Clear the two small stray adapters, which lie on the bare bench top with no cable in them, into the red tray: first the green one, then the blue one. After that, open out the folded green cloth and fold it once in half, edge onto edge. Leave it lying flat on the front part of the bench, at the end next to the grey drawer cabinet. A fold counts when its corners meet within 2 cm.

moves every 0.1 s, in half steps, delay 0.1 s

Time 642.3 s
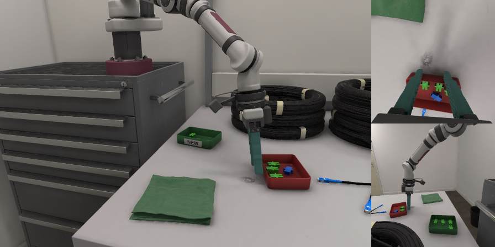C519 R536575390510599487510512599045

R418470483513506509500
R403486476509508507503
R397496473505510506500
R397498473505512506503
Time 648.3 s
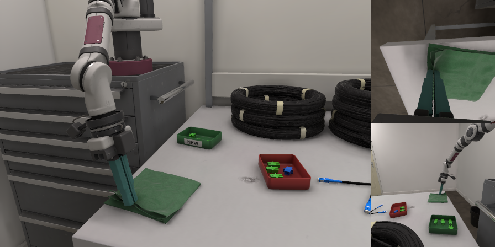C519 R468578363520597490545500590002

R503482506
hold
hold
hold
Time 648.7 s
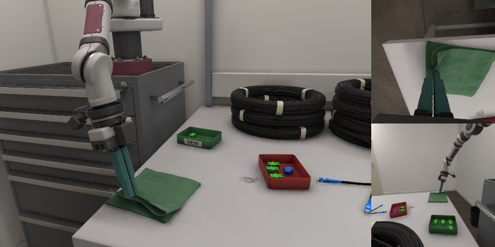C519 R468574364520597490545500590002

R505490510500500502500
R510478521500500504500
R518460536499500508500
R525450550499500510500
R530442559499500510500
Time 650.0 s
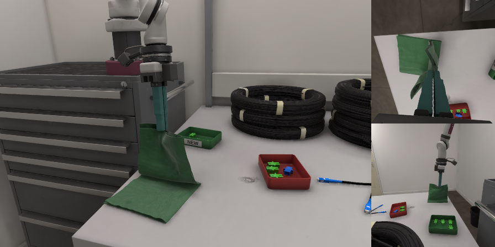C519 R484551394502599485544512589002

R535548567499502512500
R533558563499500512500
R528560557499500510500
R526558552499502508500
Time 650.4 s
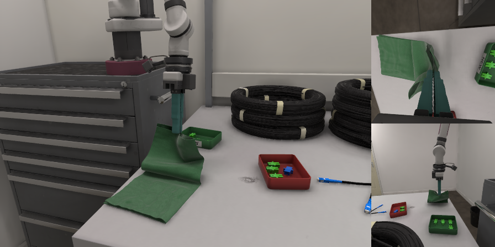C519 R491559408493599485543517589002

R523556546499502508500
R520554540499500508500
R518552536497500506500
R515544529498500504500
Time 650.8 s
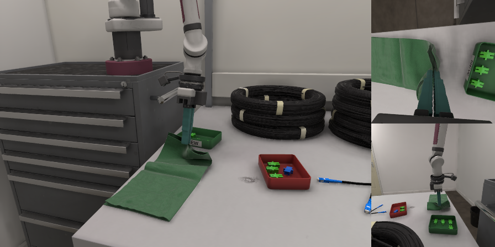C519 R496571418487598484542520588002

R512532521498500504500
R505518512
R502506504
hold
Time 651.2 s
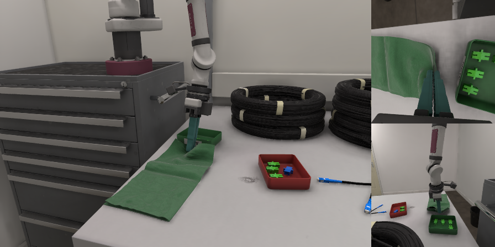C519 R498578422483597482542523588002

hold
R500500500500500500516
hold
hold
hold
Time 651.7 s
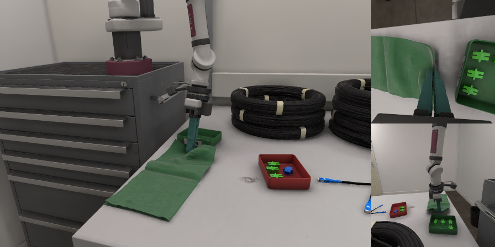C519 R498578422484597482542523588009

hold
R505498510
R512496523
R512474523
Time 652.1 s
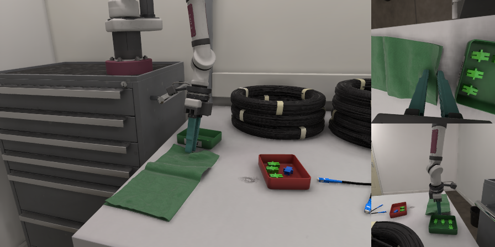C519 R498578423484597482542523588018

R505442508
R491440473502502500500
R473466434502504500528
R460492410505518493500
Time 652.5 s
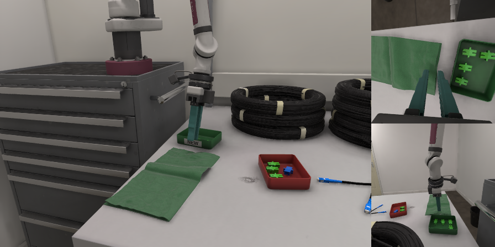C519 R499569424484597482542523588018

R458502406510542485540
R462506405512558479536
R464506407512560477531
R467506421510550481500
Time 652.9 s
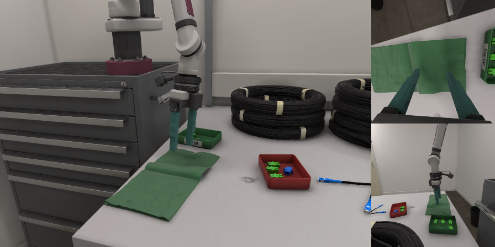C519 R491569405490599492564512576063

R476504442508536485500
R486502467503522492500
R495500486
hold
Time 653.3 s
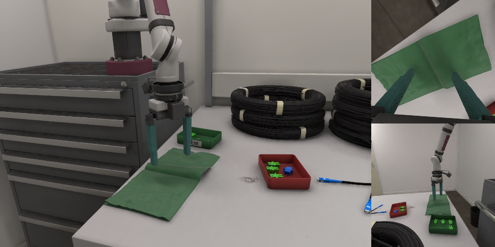C519 R486570393500600501583500556080

R500500498500500500500
hold
hold
R500502500
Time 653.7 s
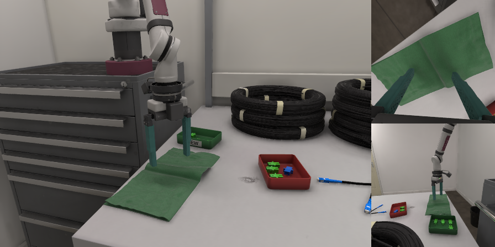C519 R486570393500600500584500555080

R500514500
R500526500
R500536500
R500540500
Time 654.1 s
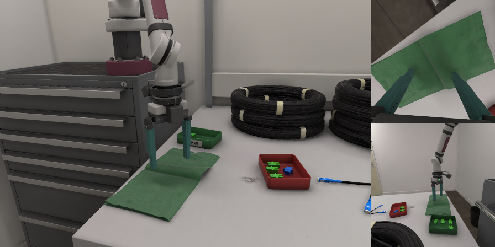C519 R486572393500600500584500555080

R500540502
R500532500498498500500
R507518493498486500500
R513506487500474500500
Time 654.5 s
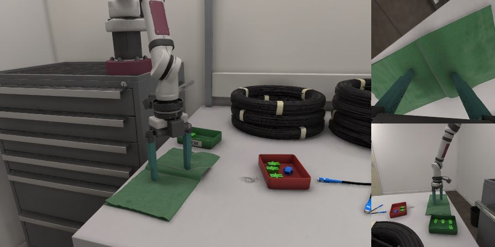C519 R486580393500600500583500555080

R516502482500464500500
R518502480500460500500
R518502478500460500500
R518502480500460500500
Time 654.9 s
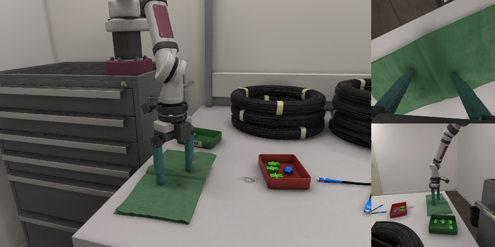C519 R489580389500600500569500572080

R516502480500458500500
R514502482500458500500
R514502480498458498500
R512502483498460498500
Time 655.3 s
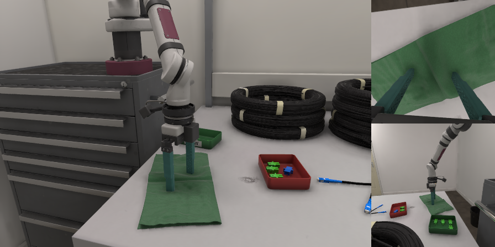C519 R492580385499600501545500589080

R508502483500458500500
R506502483500458500500
R504502483500458500500
R502502484500460498500
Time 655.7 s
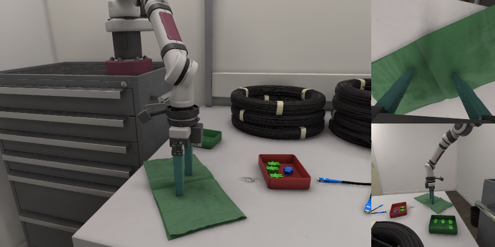C519 R494580382500600500518500598080

R501502486500460496500
R499502488499462492500
R495502490498462496500
R491502491494460503500
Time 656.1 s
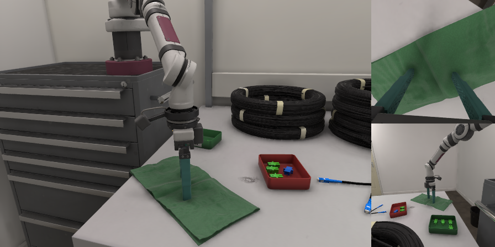C519 R495580379502600500490500599080

R489502493494460505500
R487504493496460504500
R487504489496458502500
R487502487494460501500
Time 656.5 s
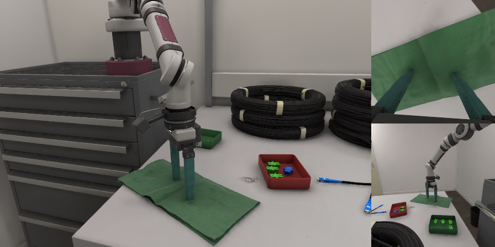C519 R493580378501600498463502593080

R488502485493464507500
R490502485490468515500
R495502486488472521500
R495502488486478522500
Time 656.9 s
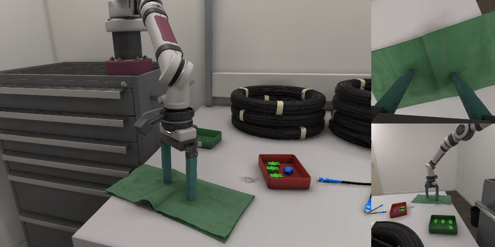C519 R491580375496600495440502580080

R497502492490488515500
hold
hold
hold
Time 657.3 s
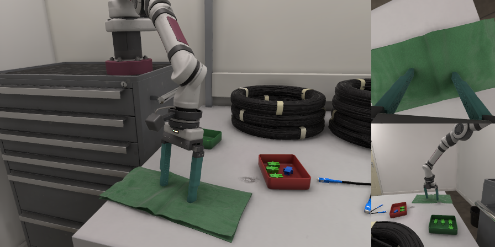C519 R490580374487598488432500573080

R500502502506490495500
R503504506511482489500
R503504510513476487500
R501500512511478489500
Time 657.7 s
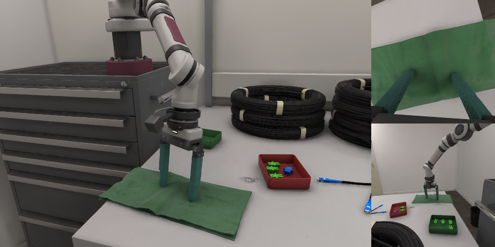C519 R490580374491599490428500569080

R501490508507494491500
R500476502505516493500
R498464500503530494500
R498458498503536492497
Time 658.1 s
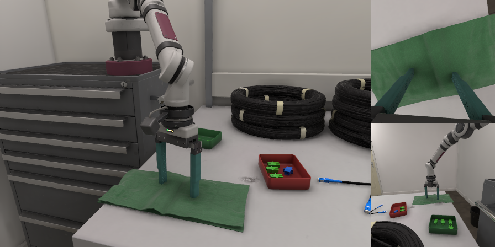C519 R491578375498600496425501566080

R492462497503540490500
R481468494503544490481
R462478486503554488500
R445486478505562487479
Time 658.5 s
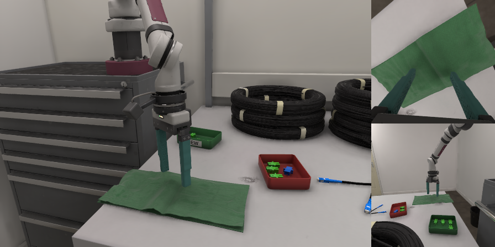C519 R489571375504600497446504584066

R433496473504566485500
R427502472504566485482
R426504470504566485500
R429502471504564485490
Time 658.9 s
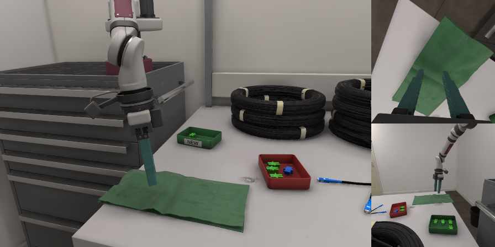C519 R476569370513599496489505599031

R441502476503552488500
R458502482501538492500
R477502490502520498500
R492500497500508500500
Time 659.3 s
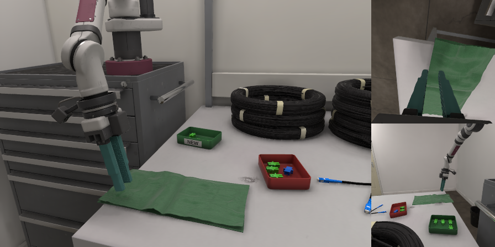C519 R464570365520598493527502596021

hold
hold
R500514500502502504500
R498528502503504506500
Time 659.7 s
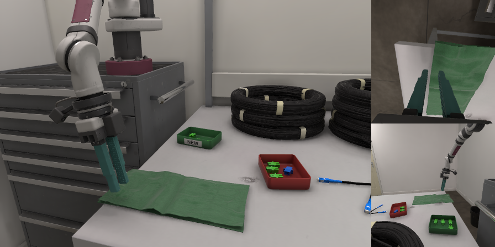C519 R463570364519598492530502595021

R498538502501504508500
R498538502501504506500
R498536500
R498530500500500502479
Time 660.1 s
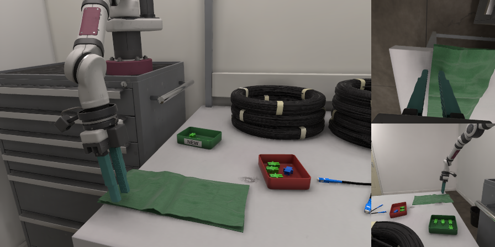C519 R463576365515599493533501594021

R498518500
hold
hold
R500502500
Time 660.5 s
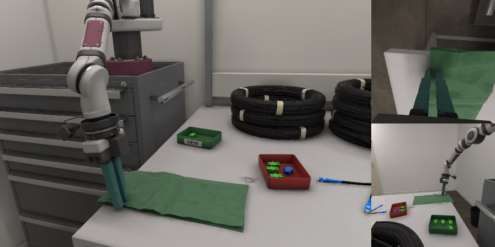C519 R462580365514599494533501594004

hold
hold
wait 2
R502494504
R503482506
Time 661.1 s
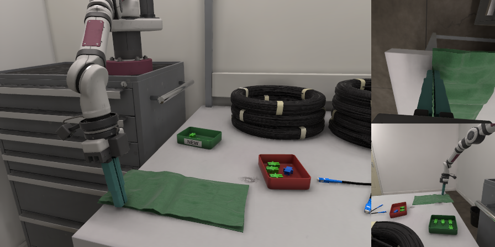C519 R462580365514599494533501594002

R503476508
R503474508
R503482506
hold
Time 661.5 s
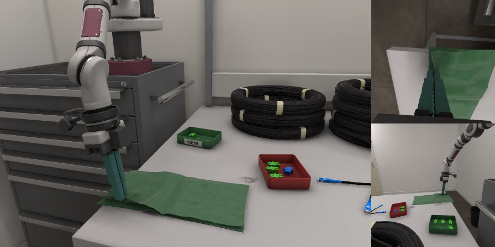C519 R463576366514599493533502594001

hold
hold
R505488510500502502500
R514472521498502504500
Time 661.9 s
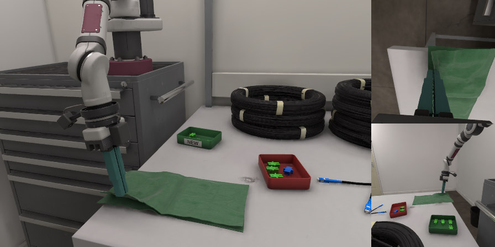C519 R463575366514599493533502594001

R524450534497500508500
R529438547497500512500
R532430555499502514500
R532430559499502514500
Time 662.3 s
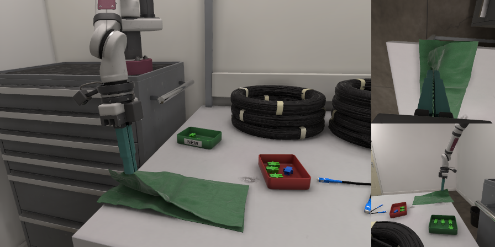C519 R468564374507599490534507594001

R533430561499502514500
R533434563499502514500
R533440567499502514500
R532452575500502516500
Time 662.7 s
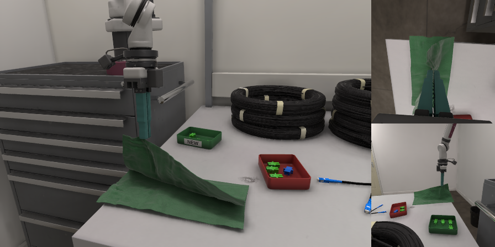C519 R474552384499599488534511593001

R529480581499500514500
R525510584497502514500
R519538582497502514500
R514556577498502516500
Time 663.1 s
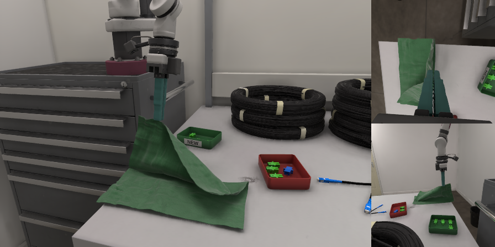C519 R480548402487598486534518592001

R507568570497502514500
R507570564497502514500
R504568558497502512500
R503562550497502510500
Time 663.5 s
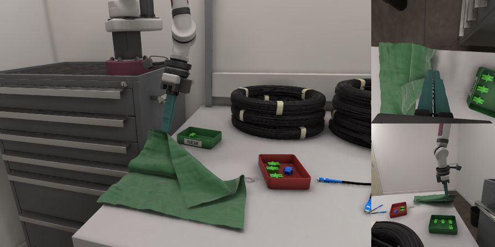C519 R482562416476596484532523592001

R501558544497502508500
R500556542497502508500
R500550536499502508500
R499538526499500506500
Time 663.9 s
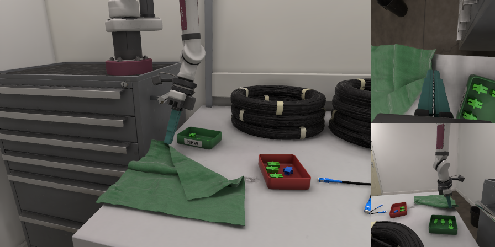C519 R482574425469593482532528591001

R499522514
R501508506500500500500
hold
hold
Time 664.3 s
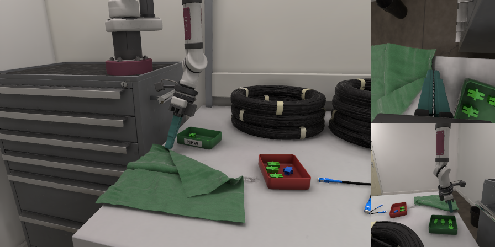C519 R482578428467593482531529591001

R500498498500500500516
hold
R500500500
hold
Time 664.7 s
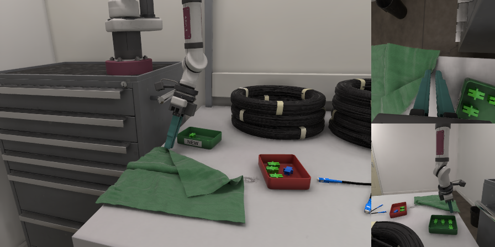C519 R482577428468593482531528591009

hold
R503498512
R508496523
R510470515
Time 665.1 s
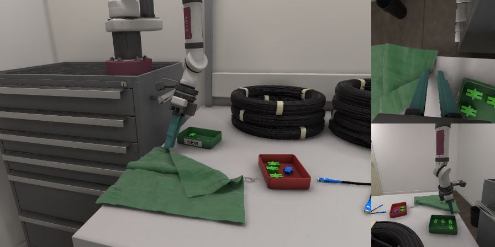C519 R483577430467593482531529591017

R507440493
R511444455
R518474420
R520496405502516496500
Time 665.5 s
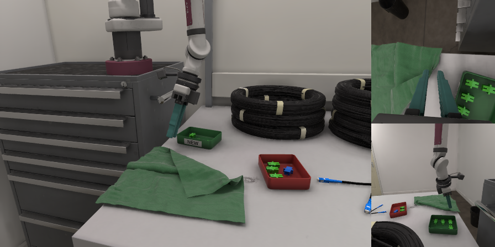C519 R485568425468593482531528591017

R521502409501534488500
R519504414500550478500
R519504416499558474503
R519504414499564472500
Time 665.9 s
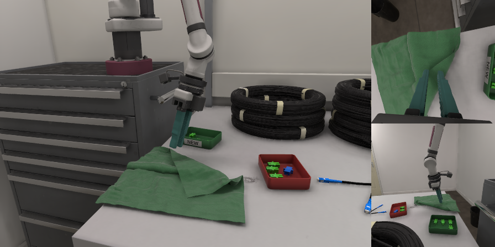C519 R489569407474596491556523580017

R519504414499566472500
R519504416499564472500
R519504416499564472500
R516504428499554476500
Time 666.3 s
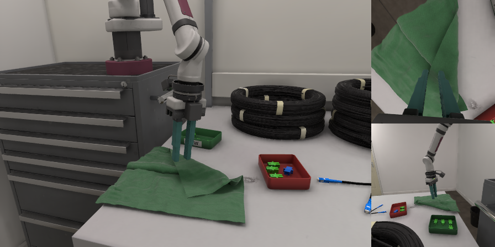C519 R493570390490600500588509546020

R512504446498540482500
R507502469499522488500
R503502486497510494500
hold
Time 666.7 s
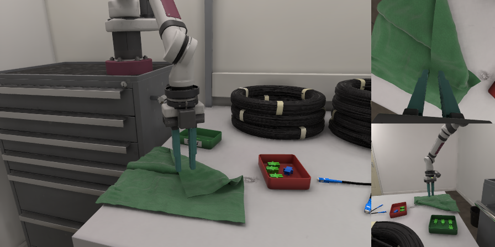C519 R495570381501600501597499524020

hold
R500514500
R498528500
R498538500
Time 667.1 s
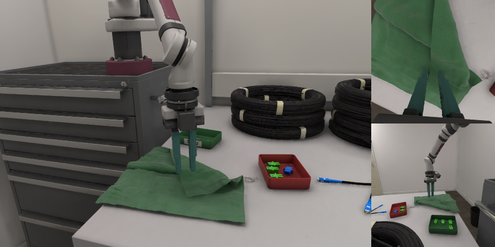C519 R495572381501600500597499523020

R498538500500498500500
R500536500
R500530500500500500479
R500518498
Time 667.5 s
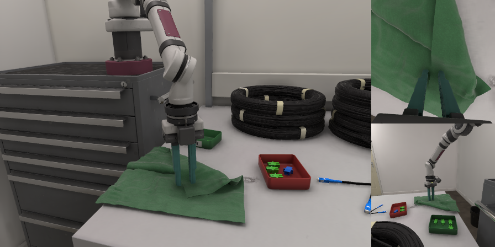C519 R495579381501600501597499524020

R500506498
hold
hold
hold
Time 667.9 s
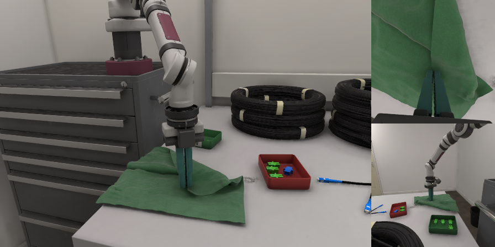C519 R495580380501600500597498523003

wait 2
R500504502
R502496502
R504486504
R506478503
R506474501
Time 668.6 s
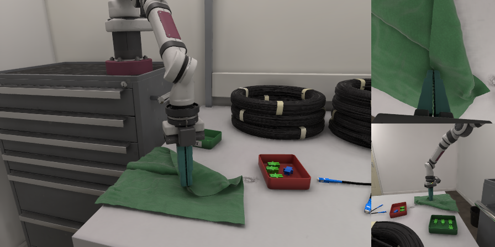C519 R495579381501600500597499523002

R504482502
hold
hold
hold
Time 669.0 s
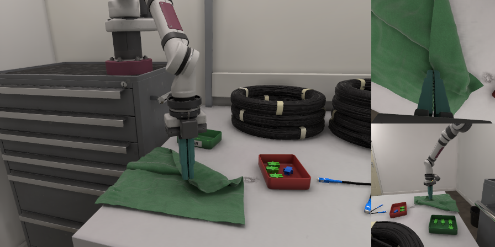C519 R496575381501600500597499523002

R507490509498494502500
R516478518494486505500
R525462530491478509500
R530452539489472513500
R535446545487468513500
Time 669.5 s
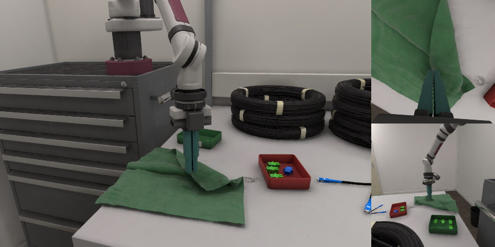C519 R499571384498600496595503532002

R537446544487466513500
R537450544489466513500
R537456542489468513500
R539466544489470513500
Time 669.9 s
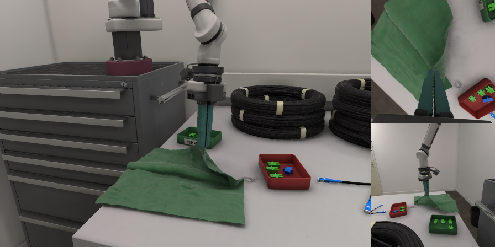C519 R506560393491599486584515552002

R541478548489472513500
R540500550489472511500
R537520546489472511500
R537538544489470511500
